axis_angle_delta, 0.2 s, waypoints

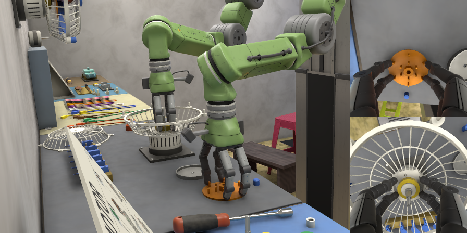R 455 0 87, -1 1 -100, 19 98 0, 47, tips 18 -31 146, 18 32 147, -18 31 146, -18 -31 146. L 423 323 18, 0 0 -100, 8 -100 0, 68, tips 19 41 146, 18 -43 147, -18 -43 147, -18 43 147. Base. Camera 753 1069 355, -29 -93 -22, -95 31 -7

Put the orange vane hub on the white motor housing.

right position: 0.0 0.0 -0.1; rotation: -0.10 0.96 0.27 0.1; gripper: 4.6; index: 0.0 -0.1 0.0; middle: 0.0 0.0 0.0; ring: 0.0 -0.2 0.0
left position: 0.0 0.0 0.0; gripper: 5.2; thumb: 0.0 -1.0 -0.1; index: 0.0 1.8 -0.2; middle: 0.0 1.8 -0.2; ring: 0.0 -1.9 -0.2
base: 0.0 0.0 0.0
